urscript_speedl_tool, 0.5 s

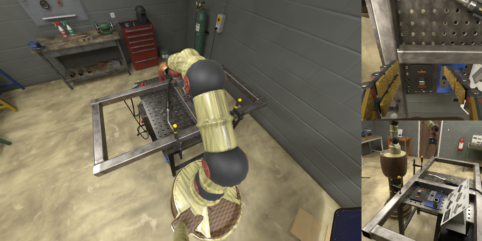R 26 621 682, 24 97 10, -46 2 89, 80. Base. Camera 977, 0 81 59, 100 0 0

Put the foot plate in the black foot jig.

speedl(in_tool([-0.004, 0.000, 0.001, 0.00, 0.00, 0.00]), a=5)
rq_move(99)
set_base([0.078, -0.295, 0.007])
